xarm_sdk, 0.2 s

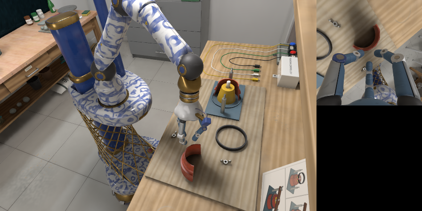R 548 -23 989, 13 -25 -96, -76 -65 6, 29, tips 0 -22 147, 19 11 146, -20 11 146. Base. Camera 814 -357 1572, -54 46 -70, 73 68 -12
arm.set_servo_cartesian([548.0, -22.6, 989.1, 176.3, -15.7, -48.4])
arm.set_gripper_position(173)
arm.move_thumb(0.0, -22.5, 146.6)
arm.move_index(19.2, 11.1, 146.4)
arm.move_middle(-19.7, 11.4, 146.5)
base.move(0.0, 0.0, 0.0)

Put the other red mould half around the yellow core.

arm.set_servo_cartesian([552.4, -46.1, 979.0, 179.5, -17.4, -64.3])
arm.set_gripper_position(171)
arm.move_index(19.1, 11.1, 146.4)
arm.move_middle(-19.6, 10.9, 146.4)
